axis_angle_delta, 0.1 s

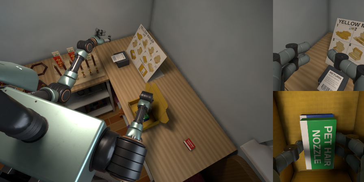R 457 -217 48, -2 -1 -100, 68 -74 0, 45, tips 0 -31 145, 12 32 146, -12 32 147. L 808 198 355, 94 -13 -31, -18 -97 -14, 28, tips 0 23 146, 12 -22 146, -12 -22 146. Base. Camera 33 -262 1082, 49 13 -86, 32 -95 4

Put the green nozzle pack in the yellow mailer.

right position: 0.0 0.0 -1.0; rotation: 0.00 -0.98 -0.22 0.1; gripper: 3.0; thumb: 0.0 0.9 -0.2; index: 0.0 -0.7 -0.1; middle: 0.0 -0.7 -0.1
left position: 0.0 0.0 0.0; gripper: 2.8; thumb: 0.0 -0.1 0.0; index: 0.0 0.0 0.0; middle: 0.0 0.1 0.0
base: 0.0 0.0 0.0
